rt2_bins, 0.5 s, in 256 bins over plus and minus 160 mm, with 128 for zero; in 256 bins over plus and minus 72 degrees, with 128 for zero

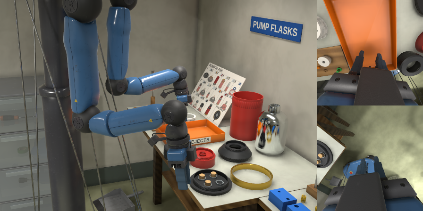R 411 -304 165, 17 -3 -98, -15 -99 0, 24. L 326 397 105, 13 2 -99, 18 -98 1, 35. Base. Camera 499 -1236 735, -17 93 -33, 98 19 2

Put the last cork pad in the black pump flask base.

0 128 128 128 128 128 128 191 74 208 123 130 125 162 154 128 128 128
